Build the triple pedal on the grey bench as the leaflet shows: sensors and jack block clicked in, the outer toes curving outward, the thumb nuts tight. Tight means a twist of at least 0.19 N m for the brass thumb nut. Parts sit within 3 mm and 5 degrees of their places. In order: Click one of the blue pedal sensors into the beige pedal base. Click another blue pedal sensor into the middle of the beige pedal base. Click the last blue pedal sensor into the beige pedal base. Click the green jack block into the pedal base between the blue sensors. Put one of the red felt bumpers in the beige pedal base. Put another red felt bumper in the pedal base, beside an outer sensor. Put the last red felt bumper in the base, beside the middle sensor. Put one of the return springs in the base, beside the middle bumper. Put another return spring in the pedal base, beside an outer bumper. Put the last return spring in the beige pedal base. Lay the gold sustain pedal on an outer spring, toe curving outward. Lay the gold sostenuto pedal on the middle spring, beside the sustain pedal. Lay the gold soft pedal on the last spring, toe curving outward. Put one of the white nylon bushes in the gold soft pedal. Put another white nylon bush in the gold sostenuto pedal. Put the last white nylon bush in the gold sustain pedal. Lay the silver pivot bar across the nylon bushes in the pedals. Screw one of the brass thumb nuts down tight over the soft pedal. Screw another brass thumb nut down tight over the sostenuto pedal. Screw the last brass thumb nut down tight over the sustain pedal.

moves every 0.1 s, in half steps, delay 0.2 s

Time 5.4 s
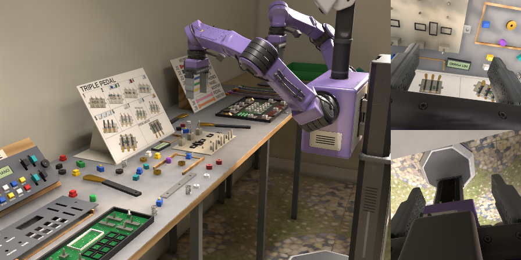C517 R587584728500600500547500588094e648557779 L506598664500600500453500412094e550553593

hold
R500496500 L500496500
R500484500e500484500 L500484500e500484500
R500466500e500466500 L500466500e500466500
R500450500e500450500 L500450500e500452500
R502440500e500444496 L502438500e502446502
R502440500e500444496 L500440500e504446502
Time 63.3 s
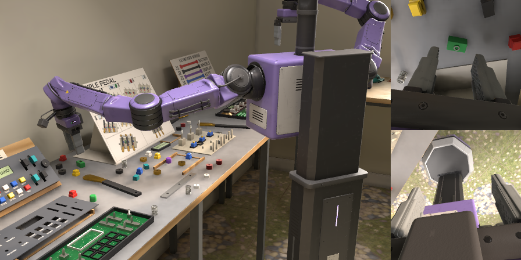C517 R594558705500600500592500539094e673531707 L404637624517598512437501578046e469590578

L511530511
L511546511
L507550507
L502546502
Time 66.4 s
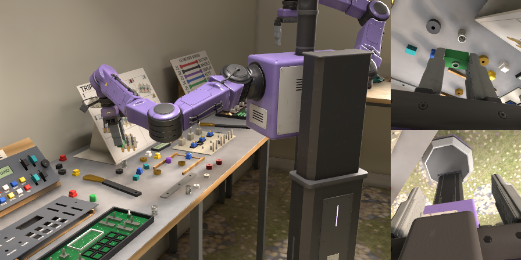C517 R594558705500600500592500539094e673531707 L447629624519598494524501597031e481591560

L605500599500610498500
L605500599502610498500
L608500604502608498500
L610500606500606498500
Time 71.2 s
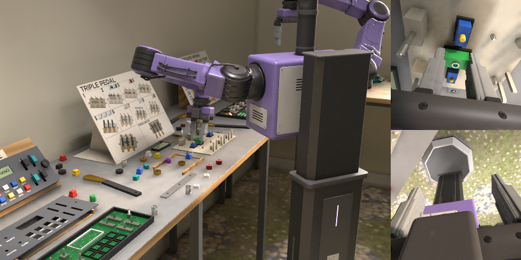C517 R594558705500600500592500539094e673531707 L507647681491598481590500456031e465561629

hold
L500500502
L500502502
L500506500
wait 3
L500502500
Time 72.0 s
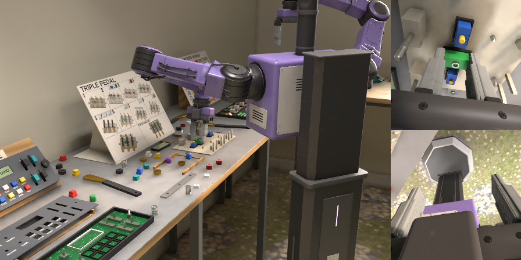C517 R594558705500600500592500539094e673531707 L507647681491598481590500456031e465562629

L500506500
L500510500
L500514500
L500518500
L500522500
L500526502
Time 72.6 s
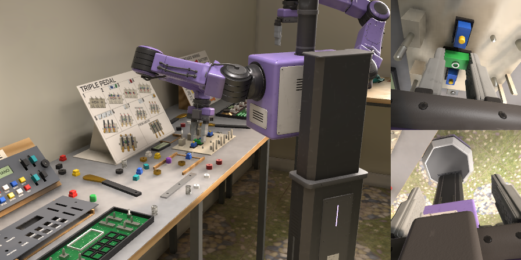C517 R594557705500600500592500539094e673531707 L507647681490598481590500456031e465562630

L500530500
L500500502
hold
L500498502500500500500
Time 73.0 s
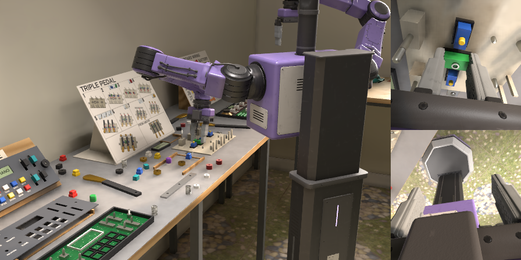C517 R595557705500600500592500539094e673531707 L507648681490598481590500456031e465562630

hold
L500498502
hold
L500496502
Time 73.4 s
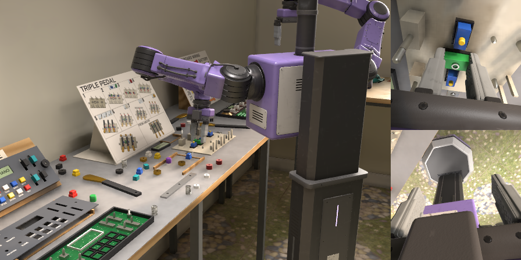C517 R594558705500600500592500539094e673531707 L507648681491598481590500456031e465562630

L500492502
L502490502
hold
hold
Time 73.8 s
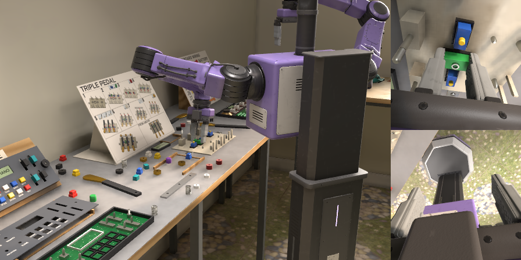C517 R594558706500600500592500539094e673531707 L507648681491598481590500456031e465562630

hold
L502498500
hold
hold
hold
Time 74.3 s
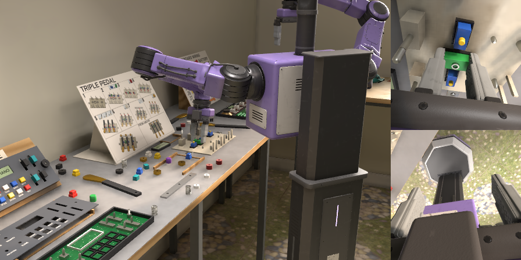C517 R594557705500600500592500539094e673531707 L507648681491598481590500456031e465562630

L500500500500500500500
hold
hold
hold
hold
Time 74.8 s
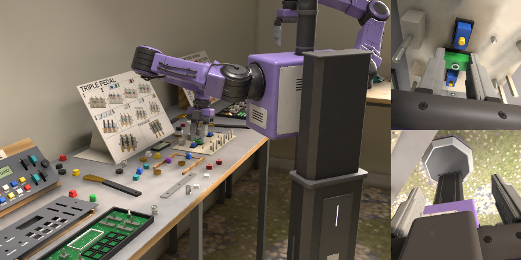C517 R594558705500600500592500539094e673531707 L507648681491598482590500456031e465562629

L500500500500500500510
L500500500500500500506
hold
hold
hold
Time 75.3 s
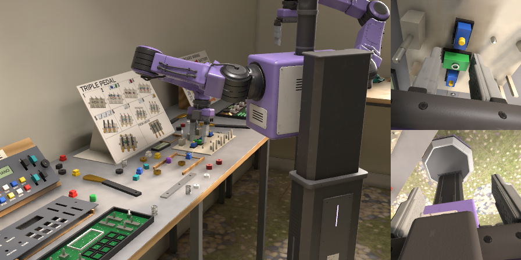C517 R594558705500600500592500539094e673531707 L507648681491598482590500456037e465562629

hold
L500474500
L500450502
L499428510
L496428518498498500500
L492436533500494500500
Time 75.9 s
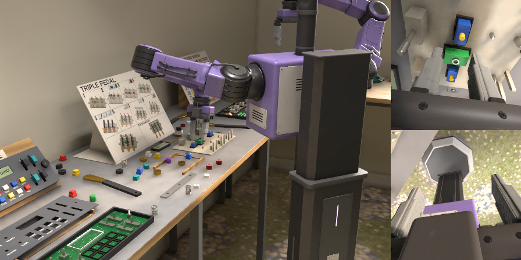C517 R594558705500600500592500539094e673531707 L506643681491598482590500456037e465558627

L487452545500486500500
L483470560502478498500
L479482574504470498500e514494536
L476494598510454497500e518500549
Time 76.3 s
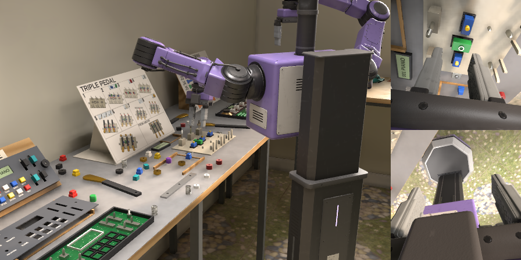C517 R594558705500600500592500539094e673531707 L505632686492598482591500459037e467554629

L470500619514438498500e523508561
L463504637516424500500
L460504646518418502500
L460504646518420504500
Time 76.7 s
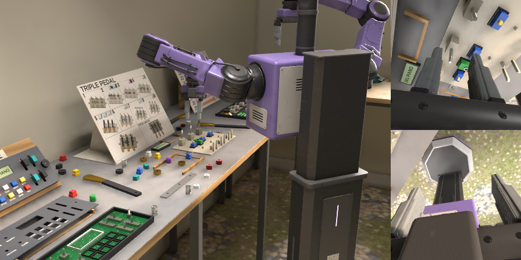C517 R594558705500600500592500539094e673531707 L501630703498599485599500485037e470553637

L461506638518426504500
L466514617513440506500
L473522593511454505500e543534560
L482530562507470505500
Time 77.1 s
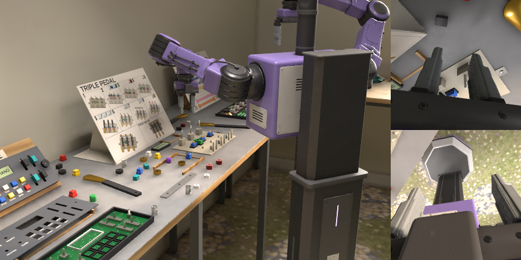C517 R594558705500600500592500539094e673531707 L494631729502600494594500534037e479555652

L490534535506482503500
L494526513504490502500
hold
hold
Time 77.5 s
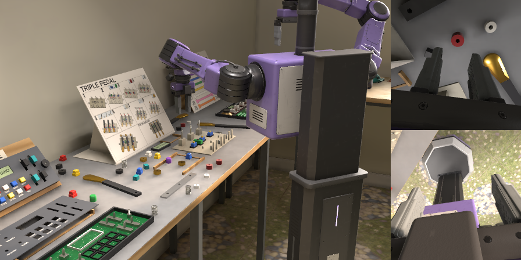C517 R594558706500600500592500539094e673531707 L491636742501600499584500555037e486561662

hold
hold
L500516502502502500500
L500534504
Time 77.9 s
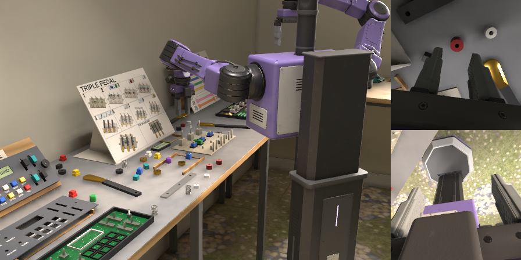C517 R594558705500600500592500539094e673531707 L490637743500600500583500556037e486561662

L500552504
L500556502
L500548502
L502534500
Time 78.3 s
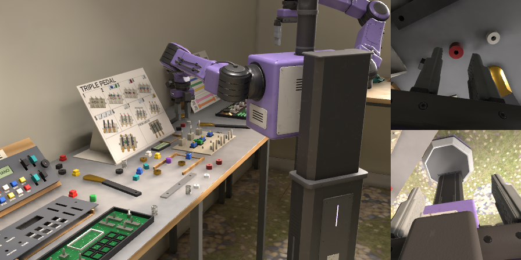C517 R594558705500600500592500539094e673531707 L490645743500600500583500555037e487565663

L500518500
hold
hold
L500500500
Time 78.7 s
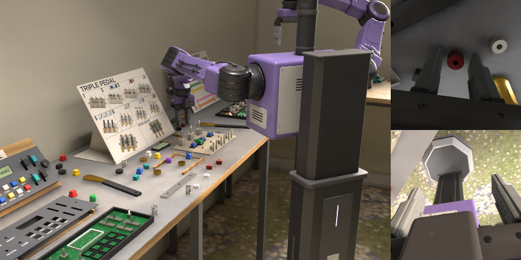C517 R594558705500600500592500539094e673531707 L490650743500600500583500555037e487567664

L500500500500500500479
hold
hold
hold
hold
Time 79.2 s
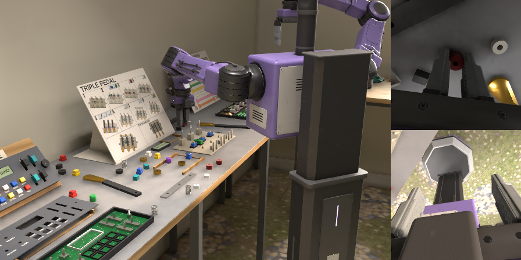C517 R594558705500600500592500539094e673531707 L490650743500600500583500555020e487567664

hold
L502476500
L502452498
L507426493
L514420484e485456474
L523426475500496500500
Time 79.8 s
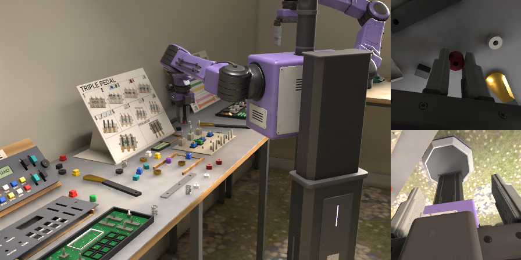C517 R594558706500600500592500539094e673531707 L491645743500600500583500555020e487565663

L533440464500490500500
L547462447498484500500
L561478431498474500500
L579492409498462500500
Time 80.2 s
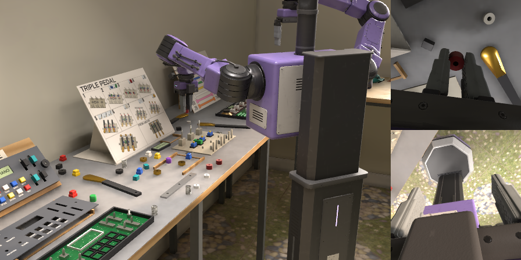C517 R594558705500600500592500539094e673531707 L496631737500600501580499559020e483554656

L595498395498452498500e488444448
L600502387498448498500e494448453
L596506393498452498500e501454462
L581514409498462500500
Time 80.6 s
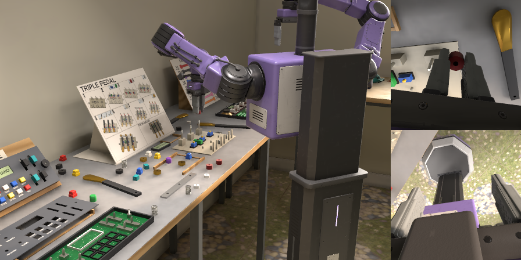C517 R594558705500600500592500539094e673531707 L510630722499600502565499576020e481546649

L565526427498472500500
L549540445
L535552460498492498500
L521556476
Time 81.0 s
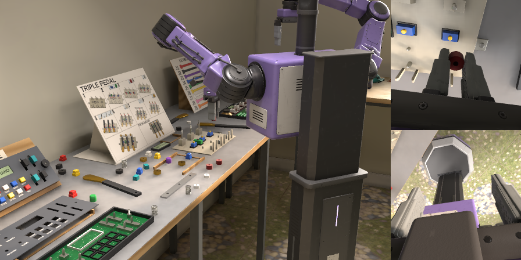C517 R594558705500600500592500539094e673531707 L523633706499600501546499589020e482539644

L512550487
L505532495
L502514498
hold
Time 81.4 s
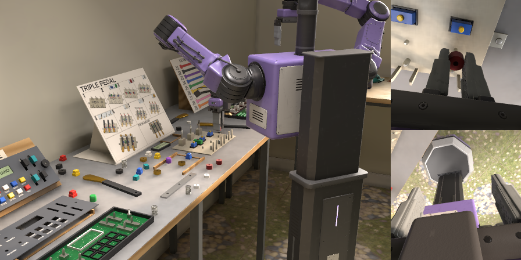C517 R594558705500600500592500539094e673531707 L527642702500600500544500590020e483540647

L500500500
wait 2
L500502502
L500504502
L500508502
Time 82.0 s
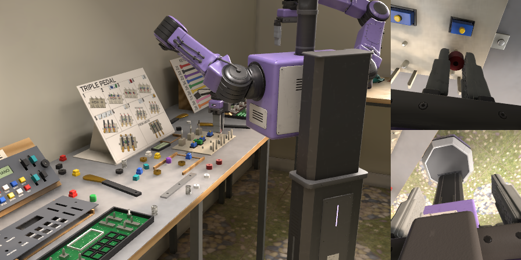C517 R594558705500600500592500539094e673531707 L527643702500600501544499590020e484541648

L498510500
L498510500e499510506
L500510500e499510506
L500510500e499510506
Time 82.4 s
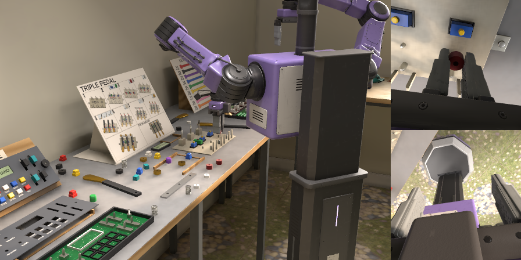C517 R594558705500600500592500539094e673531707 L527645702500600500544500590020e484541649

L500512500e501508506
L500512500e501508506
L500512500e501506506
L500512500e501506506
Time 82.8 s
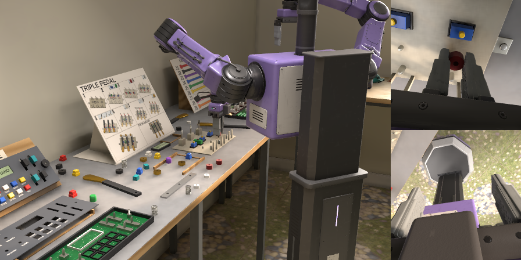C517 R594558705500600500592500539094e673531707 L527647702500600500544500590020e483543650

L500510500e501506506
Le502504504
L500504500
hold
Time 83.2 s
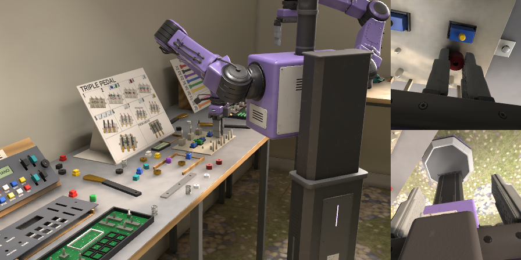C517 R594558705500600500592500539094e673531707 L527649702500600500544500590020e484544651

hold
L500500500
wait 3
L500500500500500500510
L500500500500500500507
hold
hold
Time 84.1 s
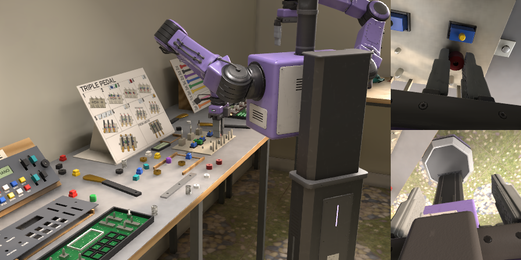C517 R594558705500600500592500539094e673531707 L527649702500600500544500590031e484544651

L500500500
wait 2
L500480500
L500458498
L498434498
L497428496498502502509
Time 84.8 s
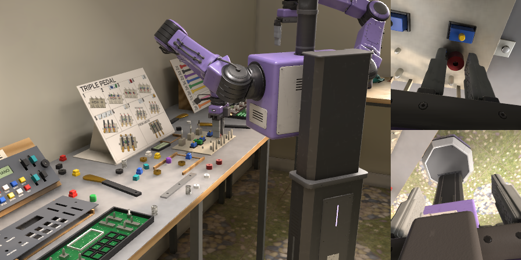C517 R594558705500600500592500539094e673531707 L527648702500600500544500590027e484543650

L493434493498512502500
L491450491498522500500
L489466489500528500500e479502471
L487478488500528500500
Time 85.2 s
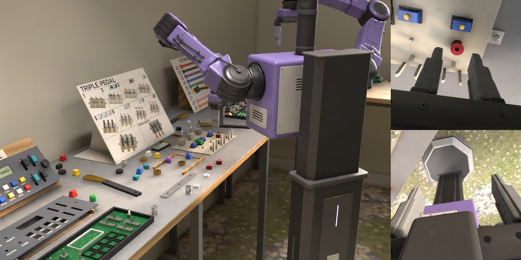C517 R594558705500600500592500539094e673531707 L527636701499600500546500589036e483537644

L491490491
hold
L500500500500502500500
hold
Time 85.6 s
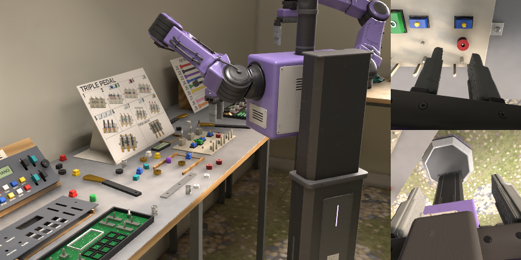C517 R594558705500600500592500539094e673531707 L524631699500600500560500580036e480538640

hold
hold
B500500504
B500500512
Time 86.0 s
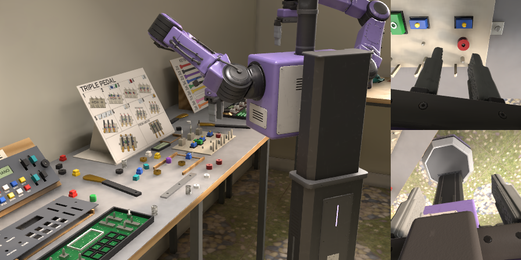C517 R594558705500600500592500539094e673531707 L524631699500600500560500580036e479538640

B500500522
L498500498 B500500532
L496500498 B500500540
B500500548
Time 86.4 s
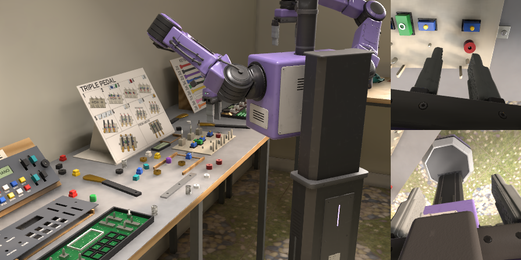C517 R589558705500600500590500544094e668531711 L520631695500600500556500583036e478538633

R498500500 B500500555
R498500500 B500500562
B500500567
R498500498 B500500572
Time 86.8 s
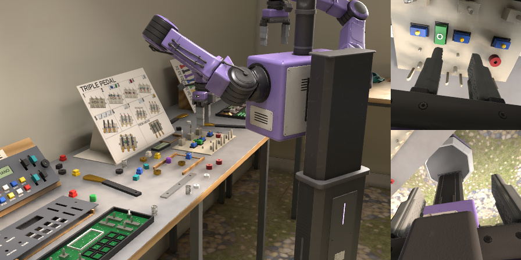C517 R577558703500600500583500556094e657531718 L510631684500600500544500590036e477538620

B500500577
L500500498 B500500581
B500500584
B500500585
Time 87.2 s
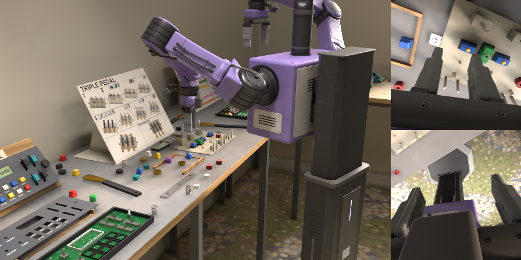C517 R559558697500600500569500572094e635531729 L497631664500600500524500597036e479538595

B500500585
B500500585
B500500584
B500500581
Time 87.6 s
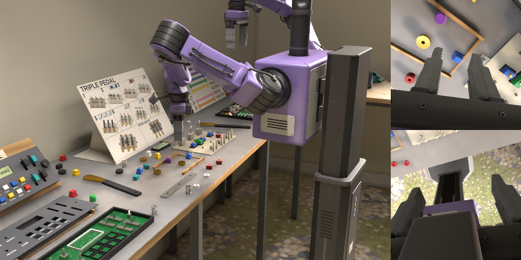C517 R538558684500600500547500588094e598531735 L488631635500600500497500600036e491538560

B500500577
B500500573
B500500568
B500500561
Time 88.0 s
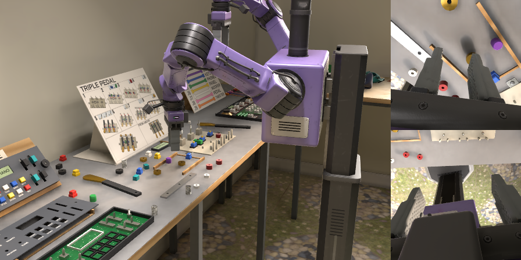C517 R524558668500600500525500597094e571531732 L486631609500600500474500597036e506538537

B500500554
B500500547
B500500539
L500498502 B500500530
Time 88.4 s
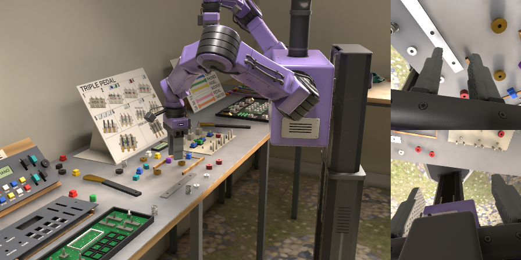C517 R517558657500600500511500599094e556531728 L489631593500600500460500592036e517538526

R502500502 B500500522
B500500513
L500500502 B497500505
B488500500
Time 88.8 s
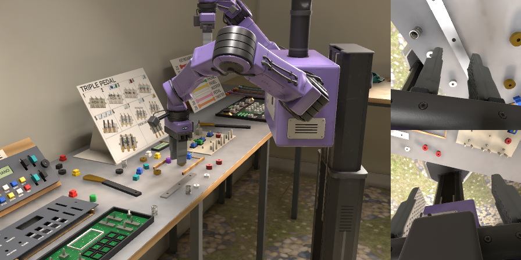C517 R514558650500600500502500600094e546531723 L491631584500600500453500588036e526538519

L502500502 B473500499
B458500499
B447500499
B444500499
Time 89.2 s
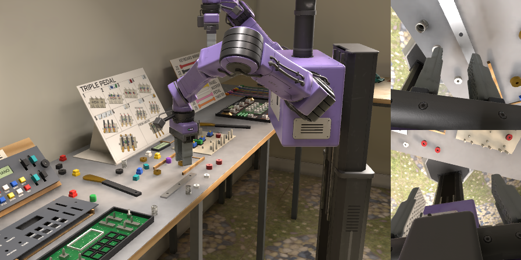C517 R523558650501600500502500600094e555531723 L500632584500600500452500588036e537538518

B446500499
B455500499
R492502501 B468500500
B484500500
